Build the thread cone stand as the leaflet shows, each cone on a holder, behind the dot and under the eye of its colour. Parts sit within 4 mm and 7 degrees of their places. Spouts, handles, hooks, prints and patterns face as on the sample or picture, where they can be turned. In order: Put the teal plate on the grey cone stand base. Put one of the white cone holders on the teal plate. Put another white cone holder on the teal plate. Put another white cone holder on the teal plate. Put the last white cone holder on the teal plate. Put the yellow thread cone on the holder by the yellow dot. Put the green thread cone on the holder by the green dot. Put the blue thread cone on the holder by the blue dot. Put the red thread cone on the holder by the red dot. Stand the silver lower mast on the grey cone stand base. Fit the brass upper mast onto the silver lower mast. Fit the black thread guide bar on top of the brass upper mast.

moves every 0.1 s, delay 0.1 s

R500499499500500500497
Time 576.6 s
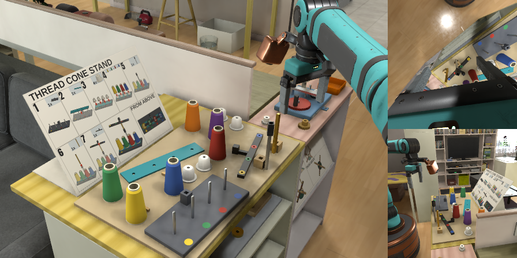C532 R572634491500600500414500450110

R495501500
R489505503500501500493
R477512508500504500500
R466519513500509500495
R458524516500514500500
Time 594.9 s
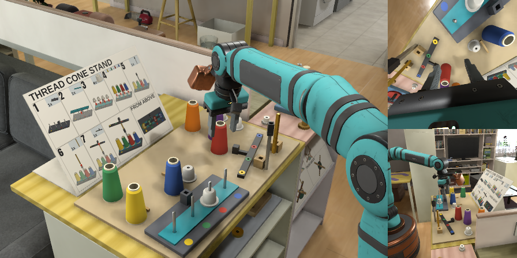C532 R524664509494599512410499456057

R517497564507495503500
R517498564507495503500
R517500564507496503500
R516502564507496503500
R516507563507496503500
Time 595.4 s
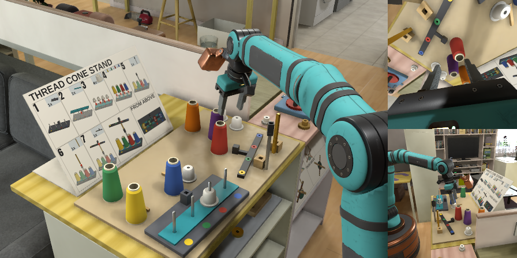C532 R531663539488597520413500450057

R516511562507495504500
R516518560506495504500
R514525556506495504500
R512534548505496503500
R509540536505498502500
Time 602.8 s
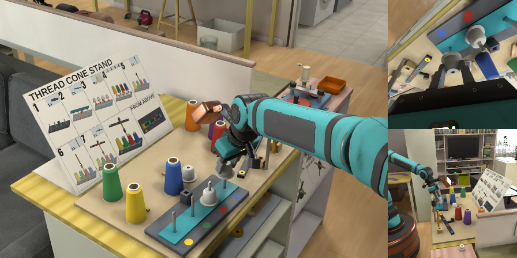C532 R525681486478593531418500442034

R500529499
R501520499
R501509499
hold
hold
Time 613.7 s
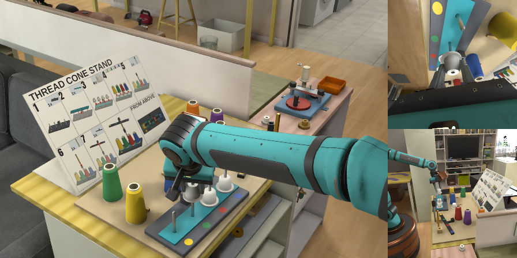C532 R504676458507591541401500517035

R501533499
R501535500
R501529500
R501520499
R501510499
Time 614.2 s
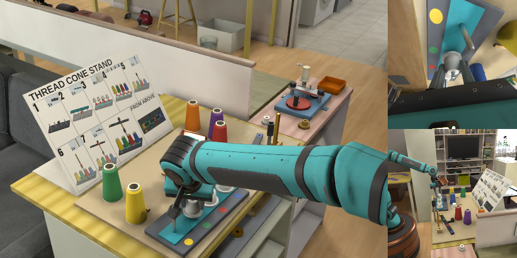C532 R504689458507591541401500516035

hold
hold
hold
R500499500500500500517
hold
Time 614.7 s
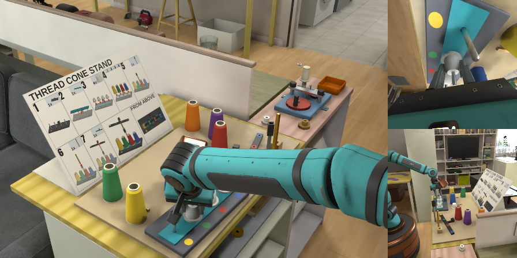C532 R504692458507591542401500517035

hold
R501499499
R501495499
R501488499
R501477500
R501468502
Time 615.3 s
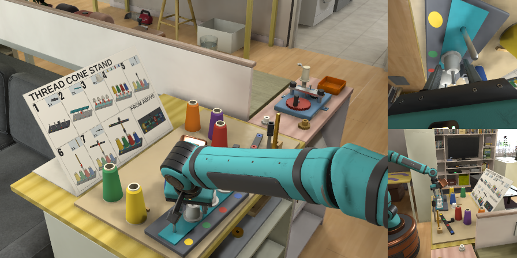C532 R504691458507591542401500517052

R500463510498500501503
R499463522495500501500
R498466536492500502500
R497471546489500502500
R497476552487500502503
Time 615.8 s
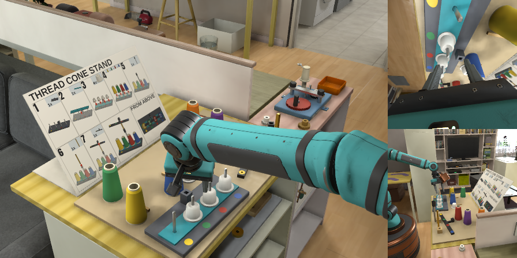C532 R503676464506593537401500516055

R497479555487500502500
R496485555487500502500
R497492555487500502500
R497505550487500502500
R498520543488500502500
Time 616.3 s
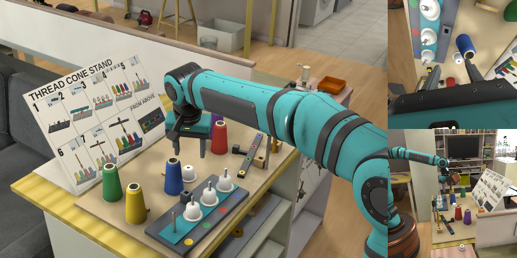C532 R501668488503598517401500516058

R498533531490500502500
R499541519492500502500
R499540510494501502500
R500531503
R500519501
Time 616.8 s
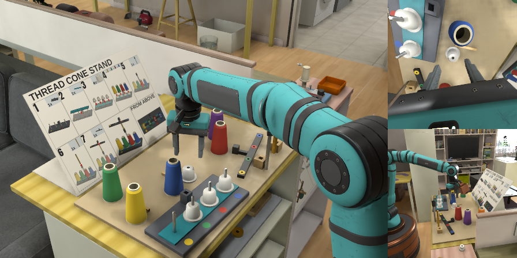C532 R500682502500600501401500517058

R500507499500500500500
R500502499
hold
hold
hold
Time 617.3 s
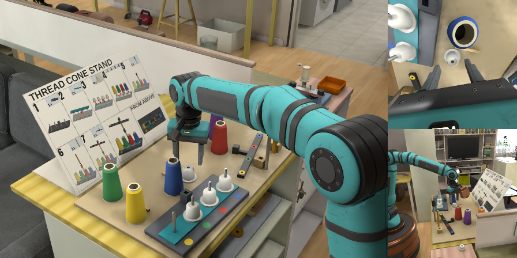C532 R500687502500600500401500517058

R500503499
R500509499
R500518499
R501523499
R501522500
R501517499
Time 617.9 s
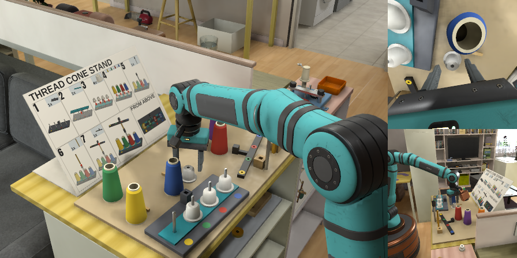C532 R500694502500600500401500517058

R500509499
hold
hold
R501498499500500500460
R501498499500500500460
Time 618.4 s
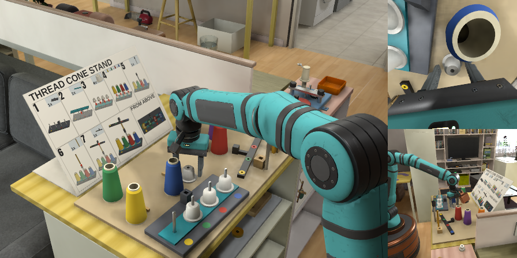C532 R500698502500600500401500517057

R501498500500500500460
R500499500500500500490
R500498500500500500490
R500491499500500500490
R500481499
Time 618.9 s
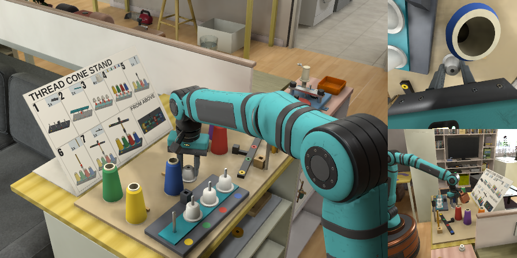C532 R500697502500600500401500517035

R500466498
R500454496
R500444492
R499439488
R498439481
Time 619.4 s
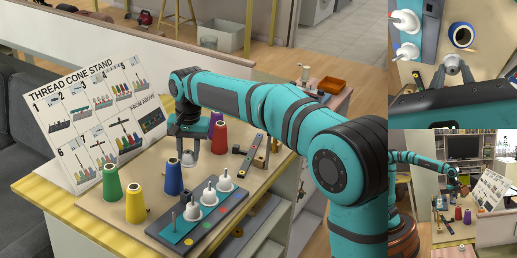C532 R500680501500600500401500517035

R497442473
R496452462
R494462452
R493478444
R492492439
